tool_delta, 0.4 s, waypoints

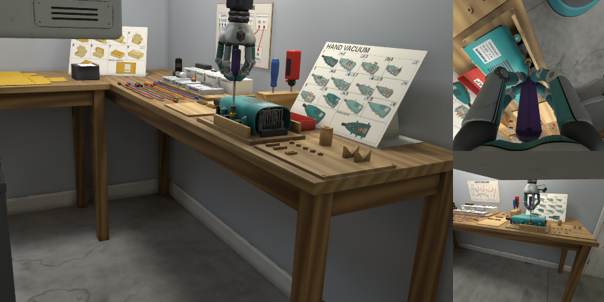R 31 157 1361, -2 100 1, -64 -2 77, 19, tips 0 -19 145, 18 -6 145, 10 14 145, -9 13 144, -16 -5 145. Base. Camera 1179, 1 27 96, 100 -4 0

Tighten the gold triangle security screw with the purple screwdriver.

R501500478500500500485t501520488i469501479m491484490r509487491l520503488 B500500500
